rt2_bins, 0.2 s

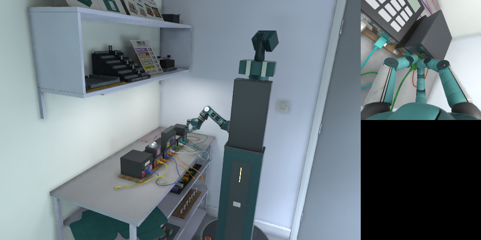R 227 515 963, 20 72 -66, 91 12 41, 5, tips 0 -16 152, -2 -1 144, -13 7 152. Base. Camera -1652 -197 1671, 88 37 -30, 39 -92 4

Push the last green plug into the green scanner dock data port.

0 128 129 130 127 134 127 255 128 128 128 128 128 128 128 128 128 128 128 128
